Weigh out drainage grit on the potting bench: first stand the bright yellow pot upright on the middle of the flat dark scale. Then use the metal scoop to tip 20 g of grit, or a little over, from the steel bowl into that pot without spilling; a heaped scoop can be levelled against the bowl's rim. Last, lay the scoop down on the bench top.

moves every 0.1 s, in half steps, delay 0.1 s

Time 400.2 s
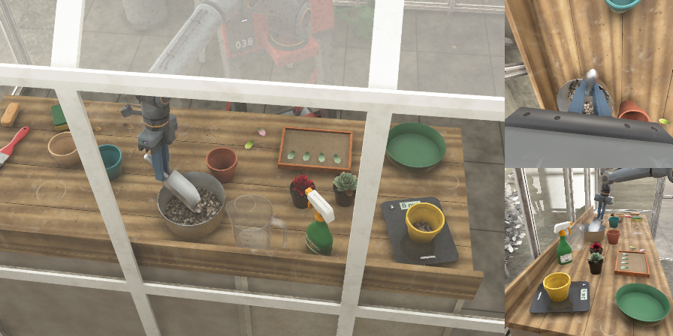C550 R422852536500598481542518589018e479774640

R491498511497530465500
R490500515497532465500
R494502517496534466500
R496500521495536468500
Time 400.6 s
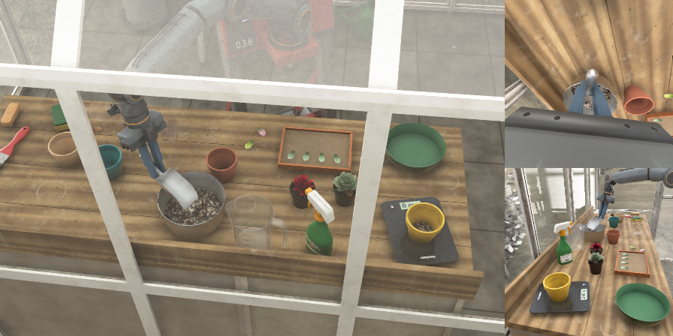C550 R420852538520595476564506576018e469781639

R500500522492536471500
R502502523489534469500
R505502525483532470500
R508504529481532471500
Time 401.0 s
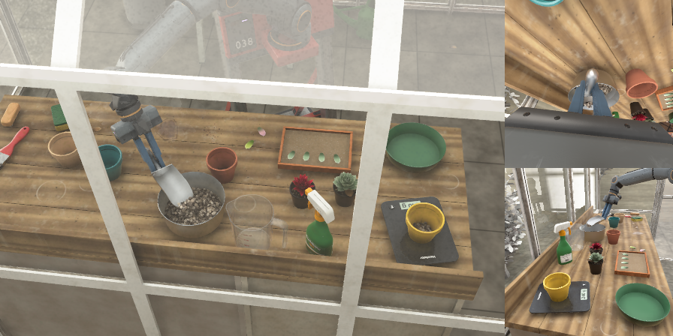C550 R420853543533586462582494557018e466777646

R512502529477530473500
R514504526476530475500
R516504522475528479500
R517504518478526483500
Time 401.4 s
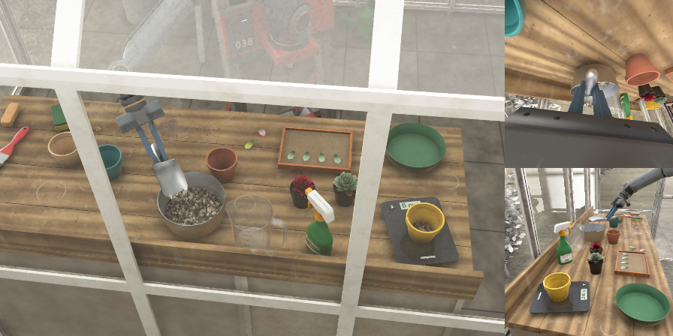C550 R423854548537573442590486541018e467767658

R515502510484518487500
R510502507488512492500
R503502502495506497500
R502498501
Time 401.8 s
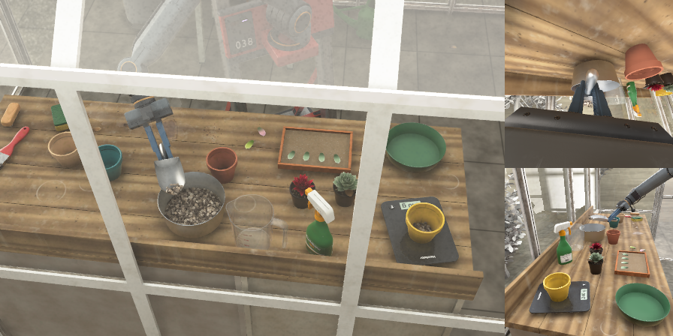C550 R426855550533560428594482528018e470762663

hold
hold
hold
hold
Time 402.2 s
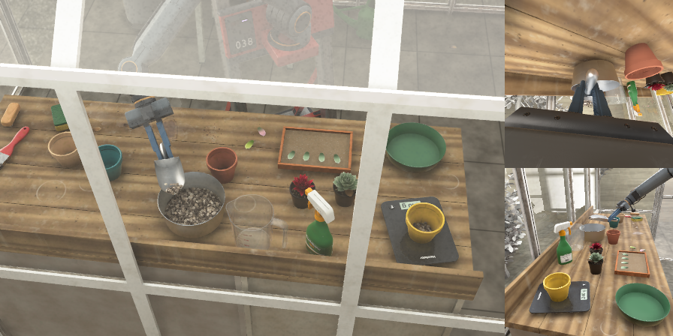C550 R426855550533560428594481528018e471762664

R506484502501500498500
R512466503504500498500
R524448504507500497500
R537438505508502495500
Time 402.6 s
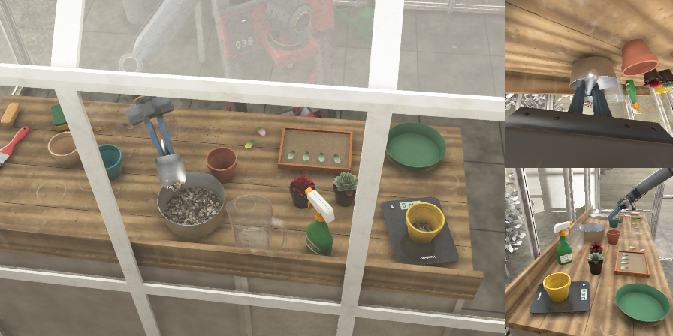C550 R428850551534562429594480527018e472761665

R561432508509502497500
R583438511509502497500
R604458512508504498500
R616476513506504502500
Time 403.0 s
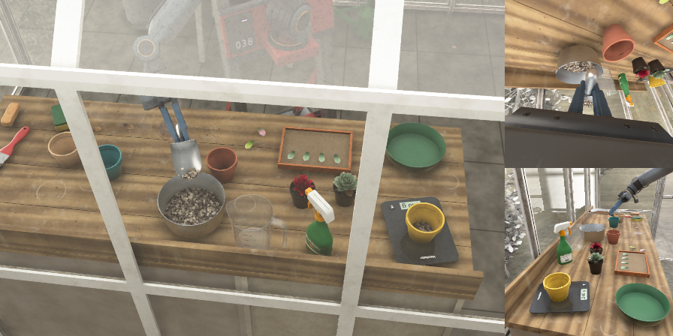C550 R440838552534565432594476524018e483753670

R624488511506504502500
R626492507506506502500
R627492503503506502500
R625492502502506501500
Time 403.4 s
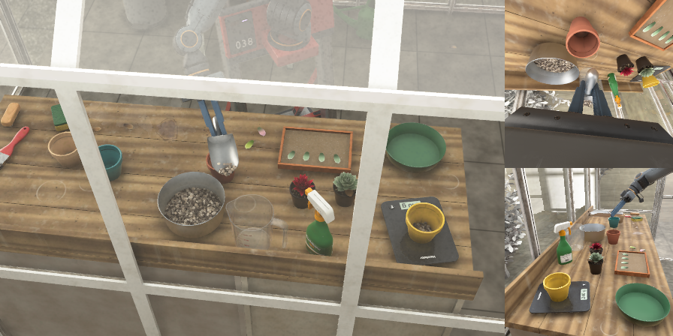C550 R469835555529570434596477518018e500745680

R627494499502506501500
R626494496502508501500
R626496493502508501500
R624496492500506500500
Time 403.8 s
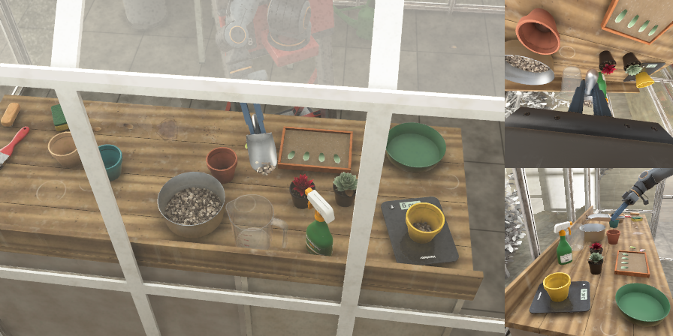C550 R496834554524571434597478511018e511742690

R626496489499506502500
R625496488499506502500
R621498485499506502500
R612500484500504500500
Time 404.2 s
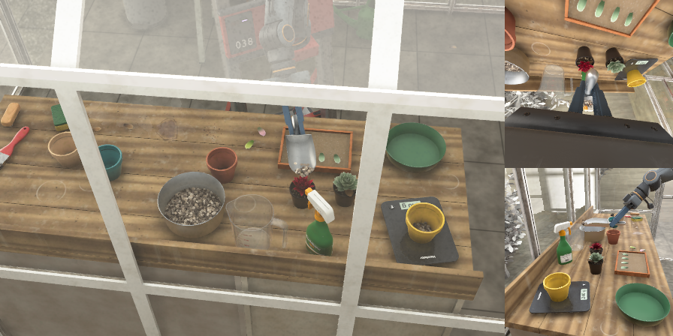C550 R522834552518572433598481506018e517741695

R609500482500502500500
R606500483501502503500
R603502483501502503500
R606504480501502503500
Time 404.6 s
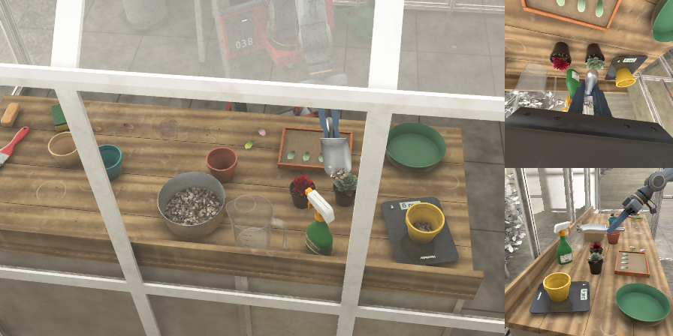C550 R542835548515573433598483503018e520741692

R609504475502500504500
R616506472504498505500
R614508471503498507500
R612510470503496509500
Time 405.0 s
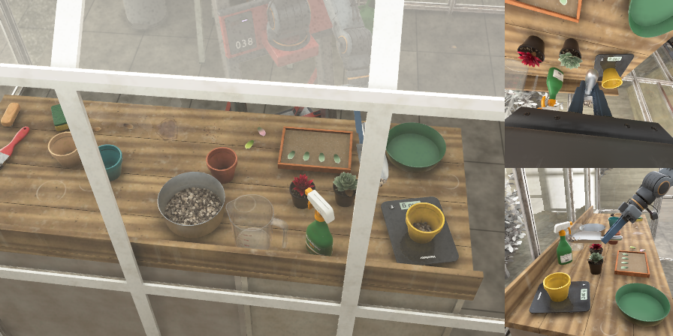C550 R568836542511575435599488502018e526743682

R603512469505494510500
R587514468507490514500
R559518471509482523500
R529522473510474528500
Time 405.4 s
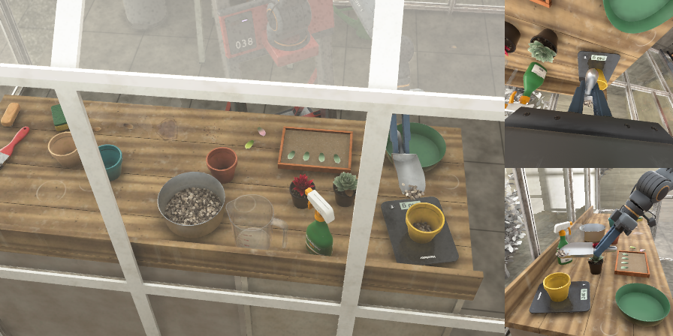C550 R588839535506580440600498508018e537749669

R495520478511470531500
R473520483509470534500
R463514483509470534500
R465508480508470531500
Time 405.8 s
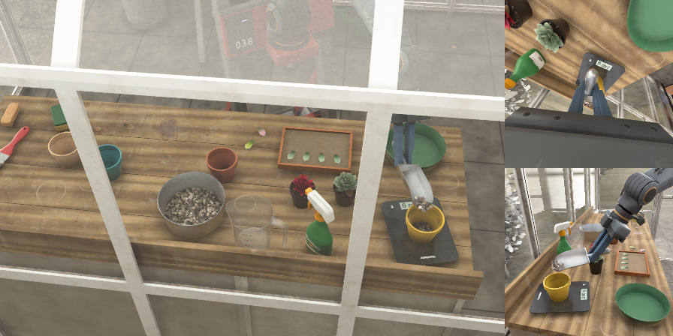C550 R587843531499585447593520530018e542755660

R466496476508470531500
R472492477508470529500
R484492485502482518500
hold
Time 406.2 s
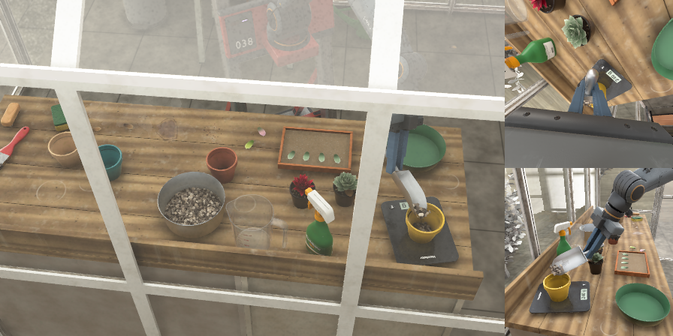C550 R580843527491587452578536551018e543758654

hold
R500500500500500500500
hold
hold
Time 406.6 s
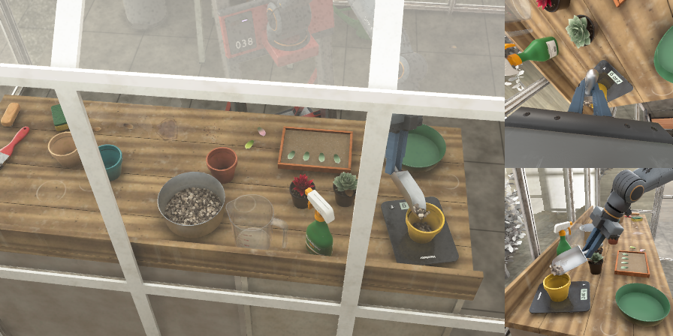C550 R580843526490587452577537551018e544758653

hold
R492492490500486512500
R485486479502474523500
R483484475500470526500
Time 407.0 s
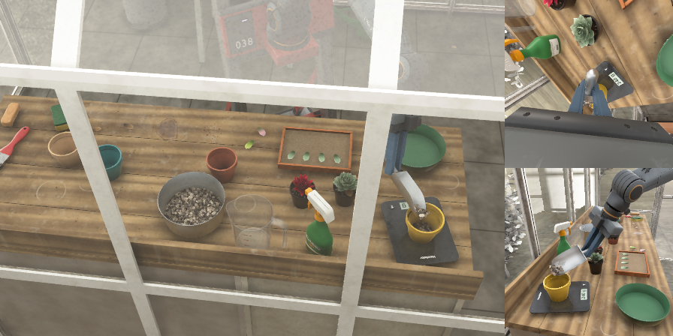C550 R579842525489587451571541557018e544759653

R486486477497470527500
R489482476494468527500
R494482477494468527500
R495480478495470526500
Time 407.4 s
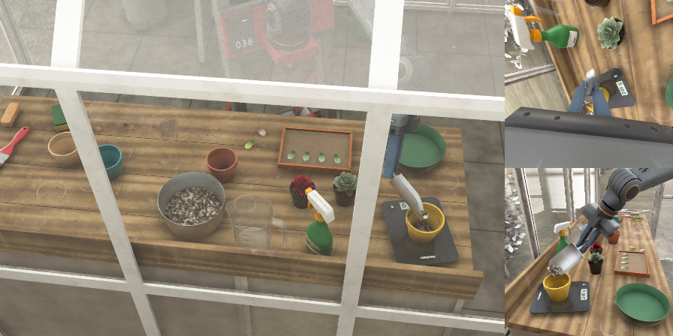C550 R576839520484583447547554570018e544760651

R498480477495470526500
R499482476495470526500
R501482477494470527500
R504482479493470526500
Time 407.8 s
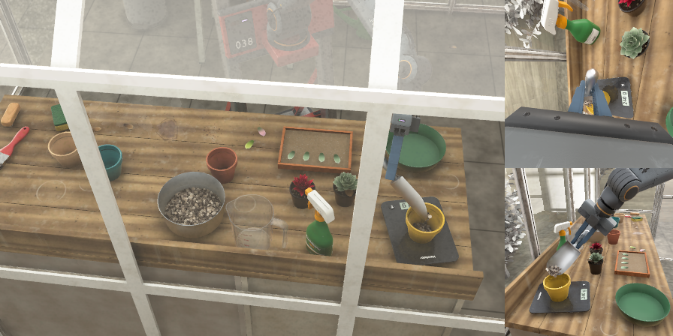C550 R576835515481578441519562576018e545761650

R507482481493470526500
R508482484493470526500
R511484483491470525500
R511484486490472527500
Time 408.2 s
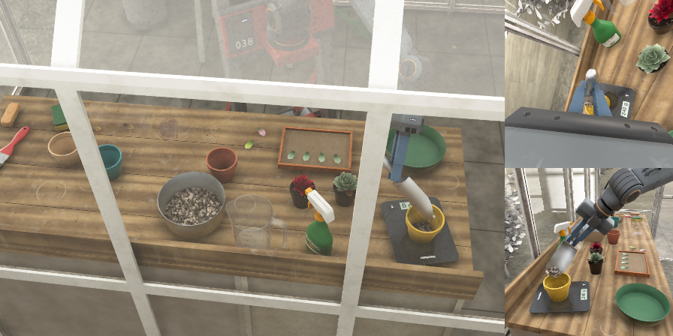C550 R577831510480571433489566574018e546761651

R515484488490472527500
R517486492488472526500
R516486494487472527500
R518490498487474527500
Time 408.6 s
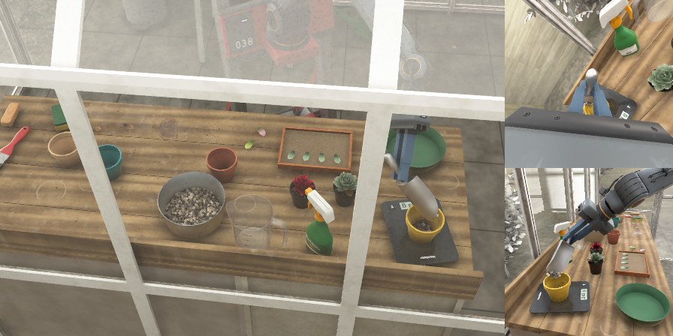C550 R580828508482562424461567563018e546760653

R519490500484476528500
R518492505483478527500
R518496509481478526500
R517500514477480525500
